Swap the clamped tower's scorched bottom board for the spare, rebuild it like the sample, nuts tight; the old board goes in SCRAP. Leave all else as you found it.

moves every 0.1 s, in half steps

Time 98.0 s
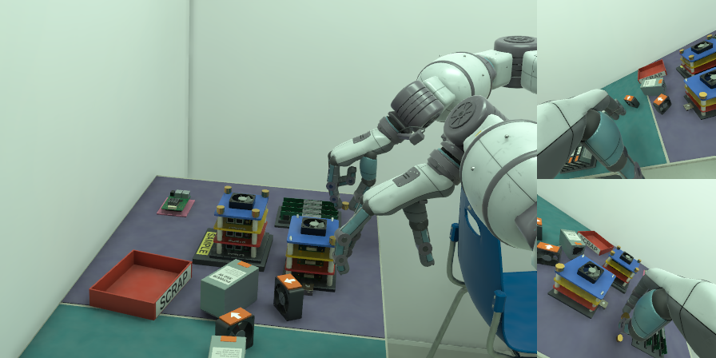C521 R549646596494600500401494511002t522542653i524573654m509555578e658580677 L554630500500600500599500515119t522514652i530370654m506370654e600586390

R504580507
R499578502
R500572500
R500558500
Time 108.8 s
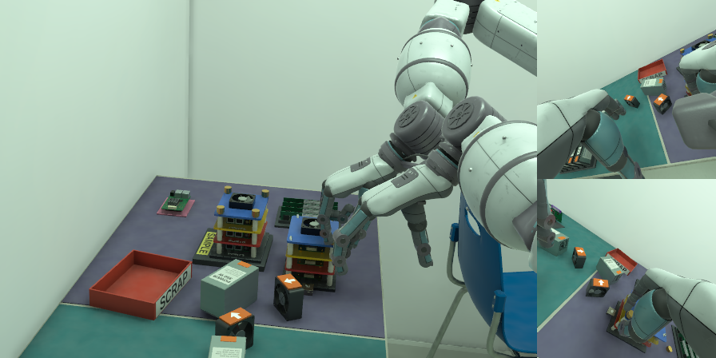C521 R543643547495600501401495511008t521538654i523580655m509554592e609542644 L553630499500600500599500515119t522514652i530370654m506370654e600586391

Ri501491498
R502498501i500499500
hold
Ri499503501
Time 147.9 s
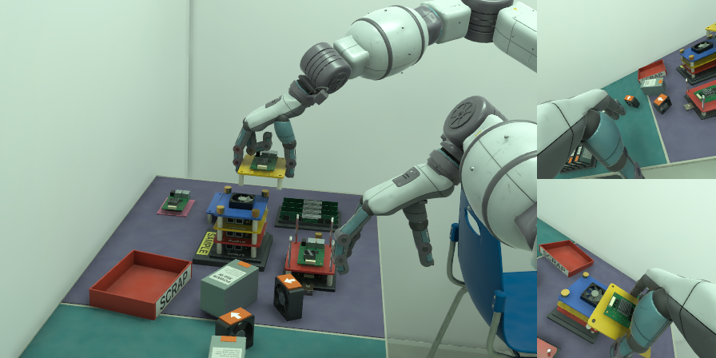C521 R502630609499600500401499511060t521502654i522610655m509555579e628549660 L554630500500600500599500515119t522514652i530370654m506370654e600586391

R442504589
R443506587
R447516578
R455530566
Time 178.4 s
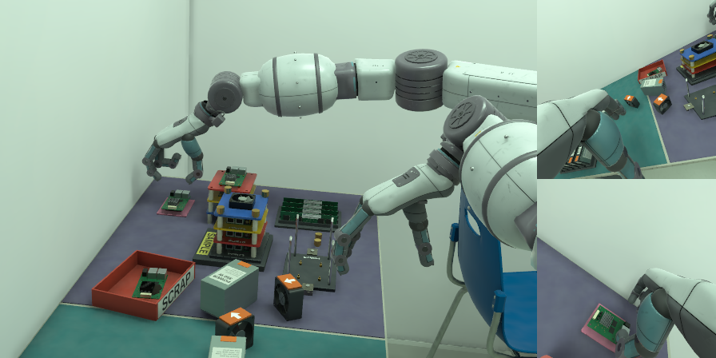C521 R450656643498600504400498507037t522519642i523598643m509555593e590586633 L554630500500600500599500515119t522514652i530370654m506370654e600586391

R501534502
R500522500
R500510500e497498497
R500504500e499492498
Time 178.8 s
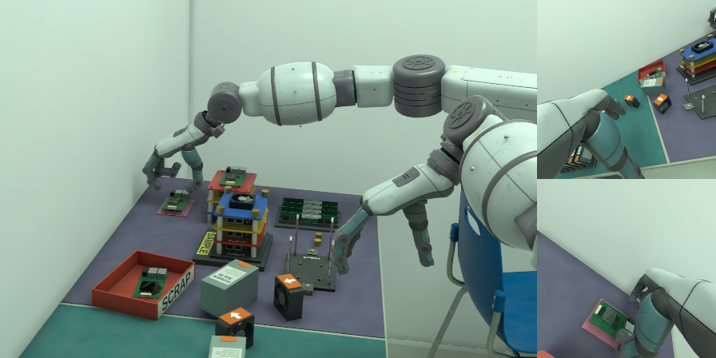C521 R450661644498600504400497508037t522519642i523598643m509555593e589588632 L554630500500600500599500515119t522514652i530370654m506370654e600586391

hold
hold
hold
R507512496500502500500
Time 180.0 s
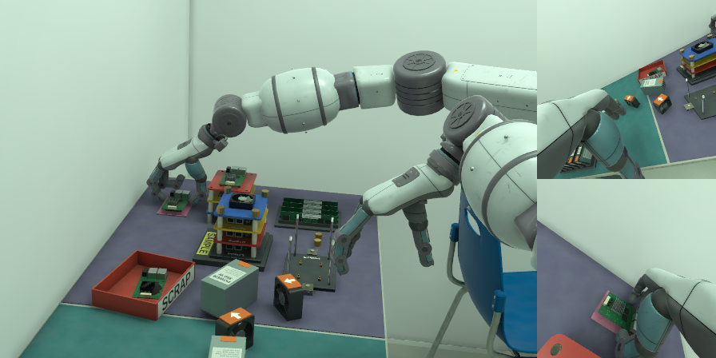C521 R452668643498600504401497510037t522519642i523598643m509555593e590587633 L554630500500600500599500515119t522514652i530370654m506370654e600586391

R500500492
R500502487
R499502489
R500500494
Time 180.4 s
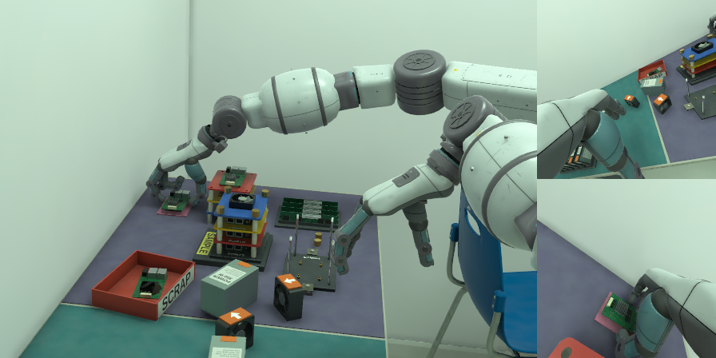C521 R452669641498600504401497510037t522519642i523598643m509555593e590586633 L554630500500600500599500515119t522514652i530370654m506370654e600586391

hold
hold
hold
R498504499t501503494i501496494
R499506498t502505491i502495492
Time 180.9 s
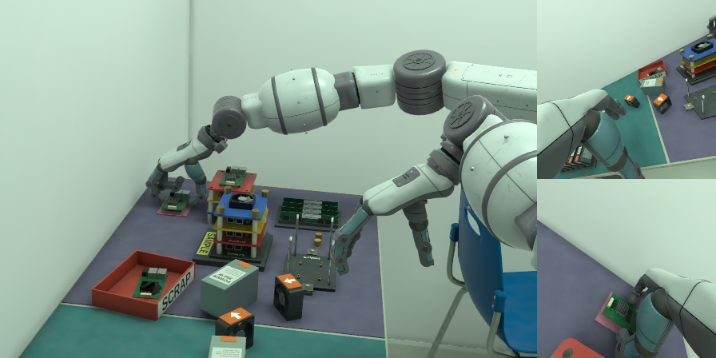C521 R452669641498600504401497510033t523521639i523595640m509555593e590586633 L554630500500600500599500515119t522514652i530370654m506370654e600586391

R499508498i502495493
R500508500t501504496i501496497
R500506500t500503499i501496499
R500504500t500499502i500499500
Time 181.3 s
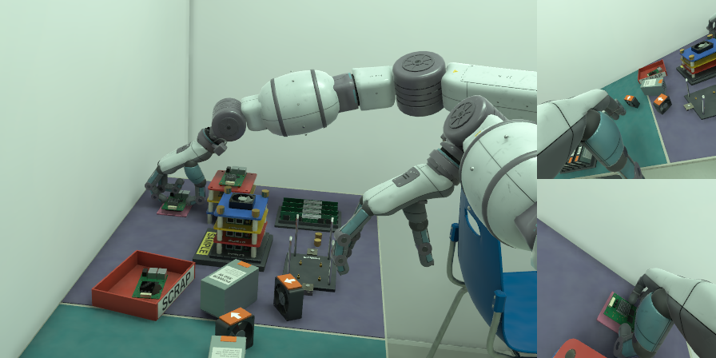C521 R452670641498600504401497510027t524525633i525591635m509555593e590587633 L554630500500600500599500515119t522514652i530370654m506370654e600586391

Rt499500502i500498499m500500499
Rt500502502i500497499m500499497
Rm500499496
Rt500503499i500497500m500500496
R500500500m500500496
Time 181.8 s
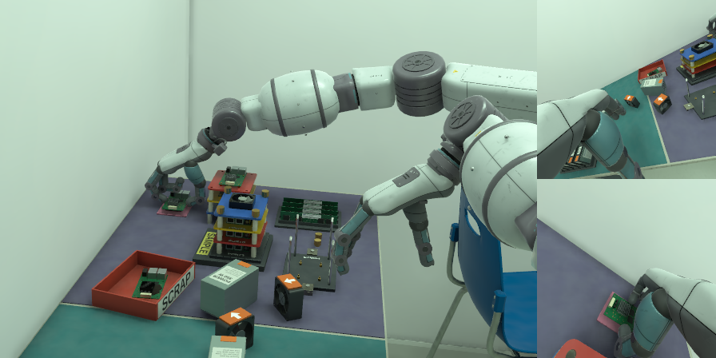C521 R452670640498600504401497510027t524525635i525590635m509554589e590587633 L554630500500600500599500515119t522514652i530370654m506370654e600586391

R499498502m500500496
R499492502t501504497i501495499m500500497
R500484500
R500476500
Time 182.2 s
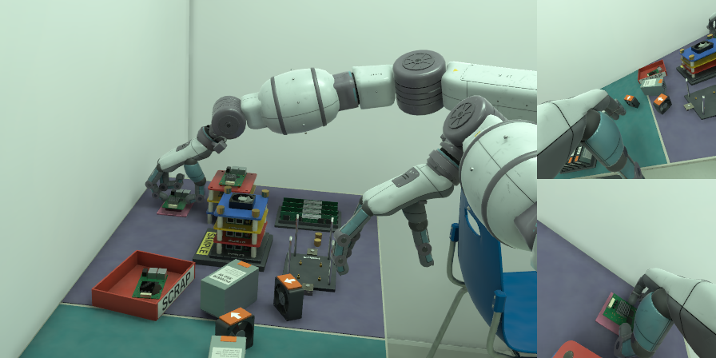C521 R452668641498600504401497510025t524526633i525589635m509554585e590586633 L554630500500600500599500515119t522514652i530370654m506370654e600586391

R500472500
R500480500
hold
hold
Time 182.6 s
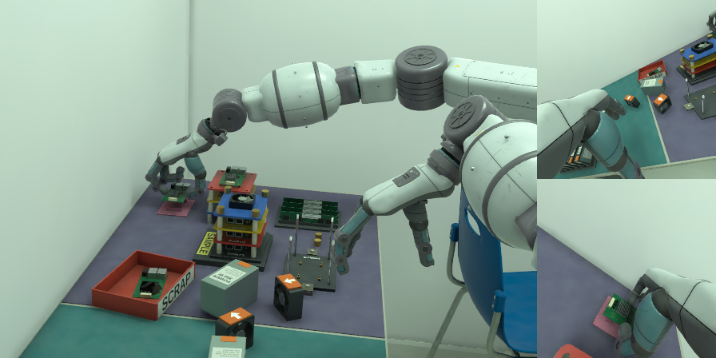C521 R452664641498600504401497510025t525526633i525589635m509554585e591584634 L554630500500600500599500515119t522514652i530370654m506370654e600586391

hold
R500478500
R500452500
R500424500
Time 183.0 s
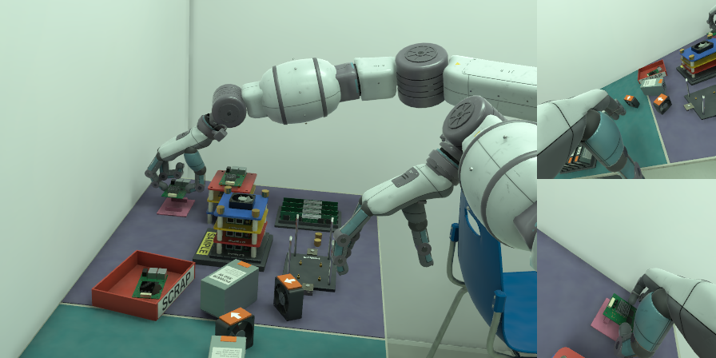C521 R452660641498600504401497510025t525526633i525589635m509554585e591582635 L554630500500600500599500515119t522514652i530370654m506370654e600586391

R501412498
R501408496
R504414495
R516430482
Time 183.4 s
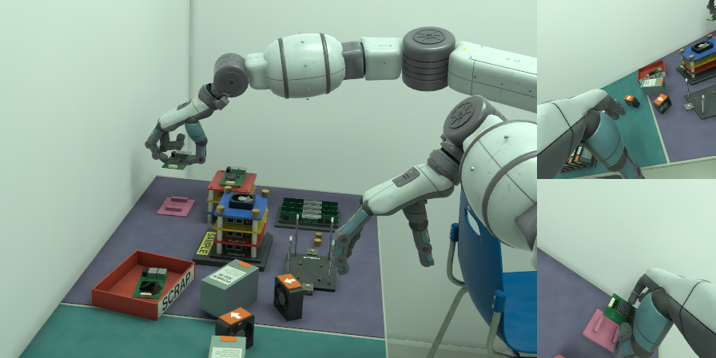C521 R453641640498600504401497510025t525526633i525589635m509554585e593573637 L554630500500600500599500515119t522514652i530370654m506370654e600586391

R533446468
R554464451
R567476436e555476552
R576490429
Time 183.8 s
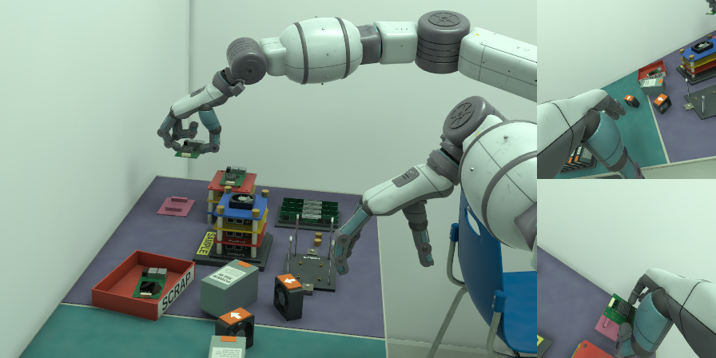C521 R463632630497600505401497510025t525526633i525589635m509554585e603565646 L554630500500600500599500515119t522514652i530370654m506370654e600586391

R579498425
R577500425
R579500425499500498500
R579500425
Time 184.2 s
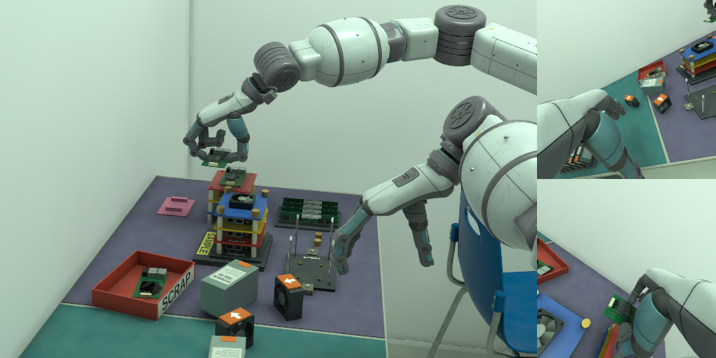C521 R480632615497600505401496510025t525526633i525589635m509554585e614562654 L554630500500600500599500515119t522514652i530370654m506370654e600586391

R579500423
R579500423e524502518
R579500425e524506518
R579502425
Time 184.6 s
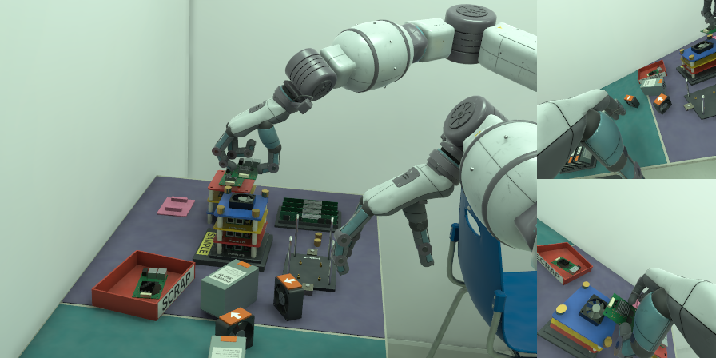C521 R497632599497600505401496510025t525526633i525589635m509554585e620562659 L554630500500600500599500515119t522514652i530370654m506370654e600586391

R577502425499502498500
R577500425
R579502425
R579504425e497500497
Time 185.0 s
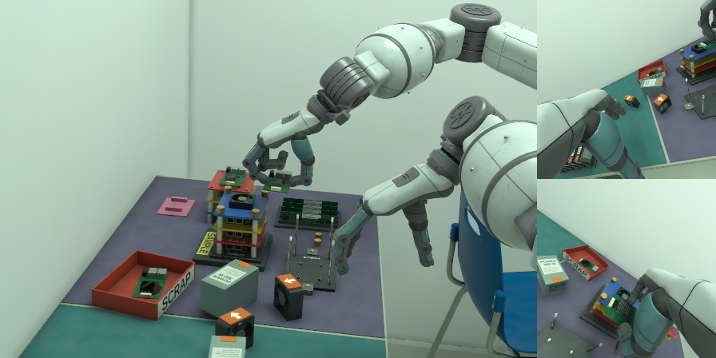C521 R512632585497600504401496511025t525526633i525589635m509554585e623561661 L554630500500600500599500515119t522514652i530370654m506370654e600586391

R574508426e493500496
R564522438e486500490
R553536449e486504492
R533556468
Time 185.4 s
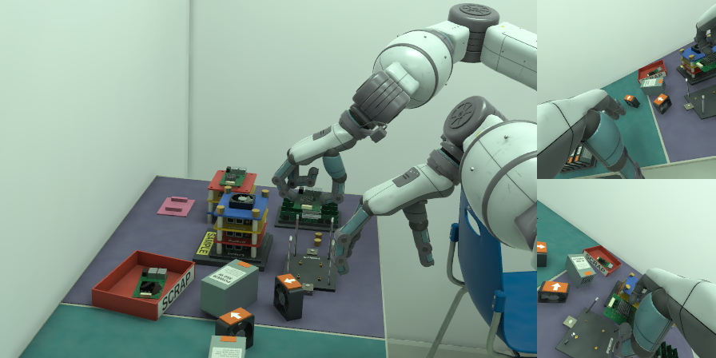C521 R528636569497600504401497511025t525526633i525589635m509554585e621562659 L554630500500600500599500515119t522514652i530370654m506370654e600586391

R515570484
R506582495
R502588501
R500582500500500500500e480530490
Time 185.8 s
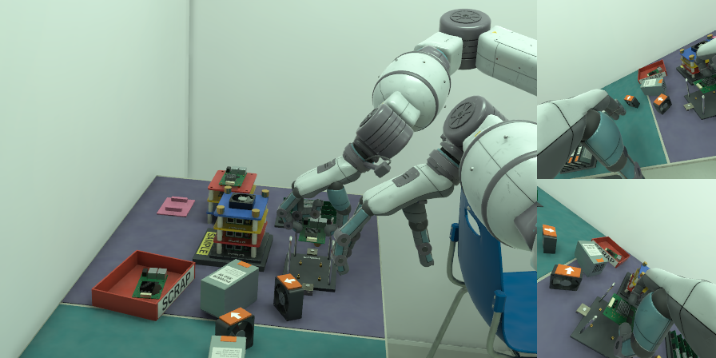C521 R530653567498600504401498511025t525526633i525589635m509554585e617566657 L554630500500600500599500515119t522514652i530370654m506370654e600586391

R500568500
R500552500
R502538501
R500522500
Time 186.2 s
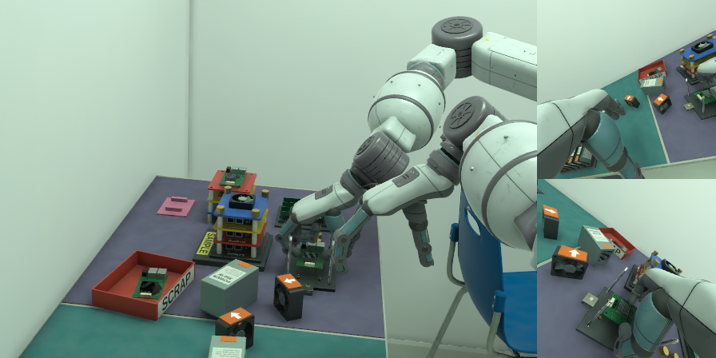C521 R530665567498600504401498511025t525526633i525589635m509554585e614570656 L554630500500600500599500515119t522514652i530370654m506370654e600586391

R500510500
hold
R502500501
hold
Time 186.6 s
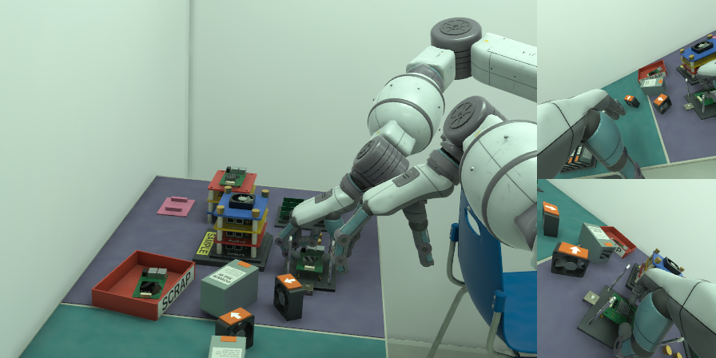C521 R530667567498600504401497511025t525526633i525589635m509554585e613570656 L554630500500600500599500515119t522514652i530370654m506370654e600586391

R500500500
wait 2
R499504498503498497500
R497506495505498491500
R497506495
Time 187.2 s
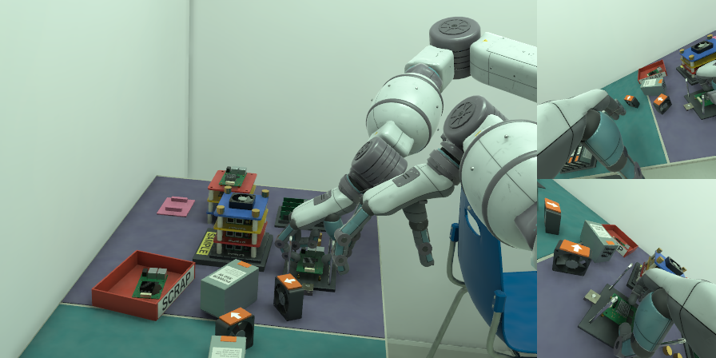C521 R530668567501600506401500510025t525526633i525589635m509554585e612570654 L554630500500600500599500515119t522514652i530370654m506370654e600586391

R499506498
R500506500
R500504500
R500506500
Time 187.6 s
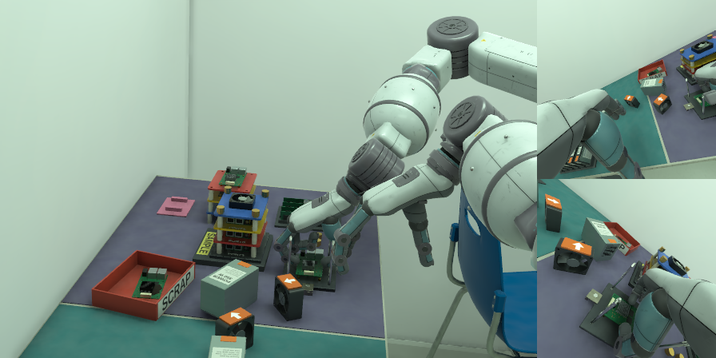C521 R530669567502600506401501510025t525526633i525589635m509554585e611570653 L554630500500600500599500515119t522514652i530370654m506370654e600586391

R500506500
R500504500
R500504500
R500504500
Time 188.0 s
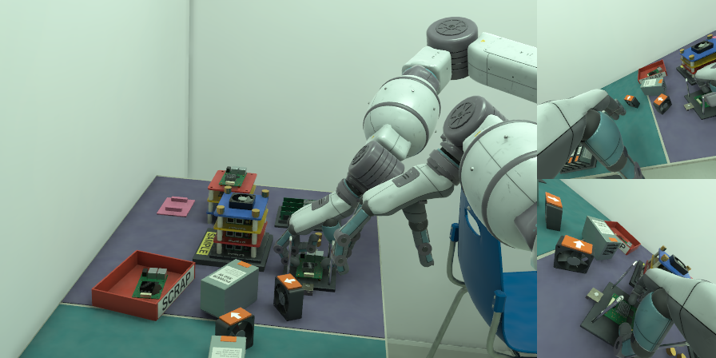C521 R530670567502600506401501510025t525526633i525589635m509554585e611570653 L554630500500600500599500515119t522514652i530370654m506370654e600586391

R500504500
hold
hold
Rt500502500i500498500
R500500500502498501500t500500501i500499500
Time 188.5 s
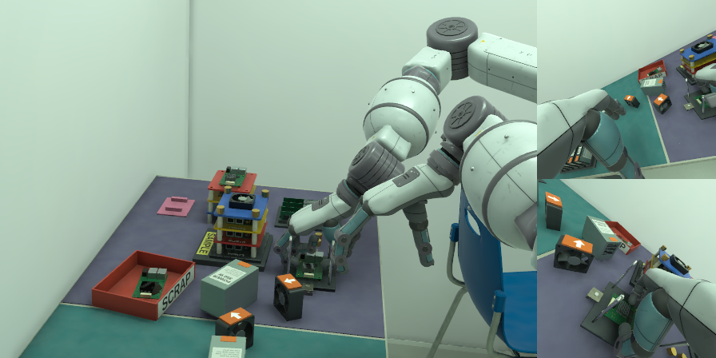C521 R530670567502600506401501510025t525526633i525589635m509554585e610570653 L554630500500600500599500515119t522514652i530370654m506370654e600586391

Rt500499500i500501500
R500498500501500498500
R500488500t500498499i500502500
R500474500t500498500i500502500
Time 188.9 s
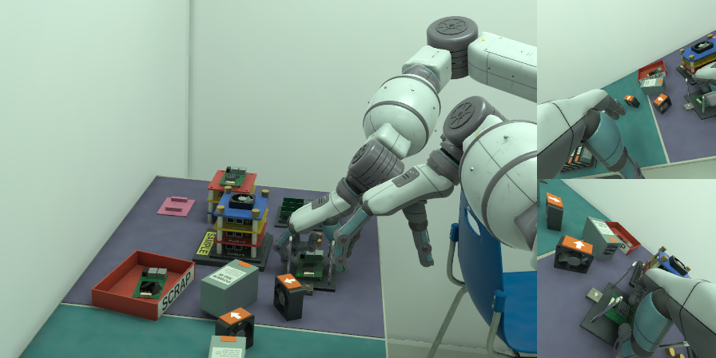C521 R530669567502600507400501510027t525525633i525590635m509554585e611570653 L554630500500600500599500515119t522514652i530370654m506370654e600586391

R500452500t498495506i498505505
R500434500t495492513i497507511m500500504e517484511
R498416499t497491516i497510516m500500506
R500406500t499491513i499507513m500500506
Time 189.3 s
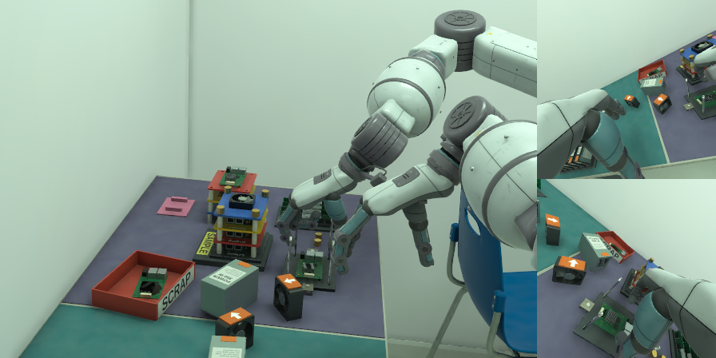C521 R530653567502600507400501510043t521515648i522602650m509554589e614566655 L554630500500600500599500515119t522514652i530370654m506370654e600586390

R498406501t501491507i499510507m500500504
R496416505t501492503i500509503
R485434523t502495501m500500502
R473448542t501496500e526500518
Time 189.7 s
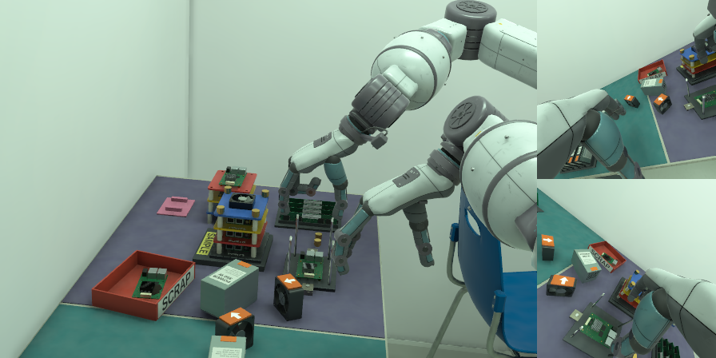C521 R528636570502600507400501510056t523506653i521612655m509554593e619560657 L554630499500600500599500515119t522514652i530370654m506370654e600586390

R458468565498502501500t499498500
R449484581
R445494588498500501500
R442498589498500501500
